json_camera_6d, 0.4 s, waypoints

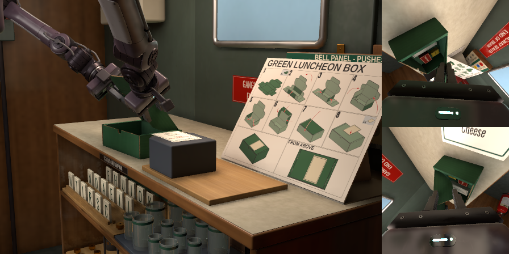R -99 -40 1245, 8 45 89, -68 68 -28, 35. L -191 -80 1421, 75 62 -26, 67 -69 29, 5. Base. Camera 1161, 0 -98 -18
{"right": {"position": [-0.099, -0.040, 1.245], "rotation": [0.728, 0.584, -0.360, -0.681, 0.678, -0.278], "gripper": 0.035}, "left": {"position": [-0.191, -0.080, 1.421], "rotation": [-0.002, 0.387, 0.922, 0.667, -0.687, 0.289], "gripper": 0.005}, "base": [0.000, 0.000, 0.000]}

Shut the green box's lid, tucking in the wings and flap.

{"right": {"position": [-0.116, -0.041, 1.207], "rotation": [0.832, 0.444, -0.334, -0.511, 0.847, -0.146], "gripper": 0.041}, "left": {"position": [-0.204, -0.056, 1.414], "rotation": [0.109, 0.244, 0.964, 0.503, -0.849, 0.159], "gripper": 0.001}, "base": [0.000, 0.000, 0.000]}
